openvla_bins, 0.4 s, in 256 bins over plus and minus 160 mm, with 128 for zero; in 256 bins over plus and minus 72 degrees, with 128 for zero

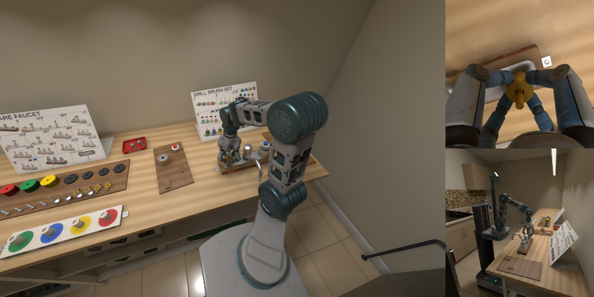R 31 46 782, 0 68 73, -67 -54 50, 33, tips 0 -26 156, 26 0 157, 0 26 157, -26 0 157. Base. Head -16 47. Camera 684, 0 -68 -73

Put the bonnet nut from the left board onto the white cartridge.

128 128 128 128 190 195 29 128 128 128 128 128 128 128 128 128 128 128 128 128 128 128 128 128
